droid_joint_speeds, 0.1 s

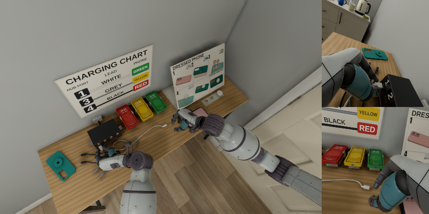R joints 32 24 -26 109 15 -75 58, 703 -110 71, 13 36 -92, 95 -30 1, 9, tips 21 37 153, 23 79 155, 9 54 93. L joints 41 27 -43 90 -21 -86 155, 812 282 46, 84 3 -54, 10 -99 10, 1, tips 20 -44 153, 24 -74 155, 9 -56 79. Torso joints 549. Base. Camera 481 244 926, 36 -36 -86, -58 -81 9

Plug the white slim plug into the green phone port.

[0.01, 0.00, 0.00, 0.00, 0.00, 0.00, 0.00, 0.92, 0.000, 0.000, 0.000, 0.000, 0.000, 0.000, 0.000, 0.000, 0.000, 0.08, 0.02, -0.08, -0.04, 0.06, 0.00, 0.04, 1.00, 0.000, 0.000, 0.000, 0.000, 0.000, 0.000, 0.000, 0.000, 0.000, -0.002, 0.000, 0.000, 0.00]
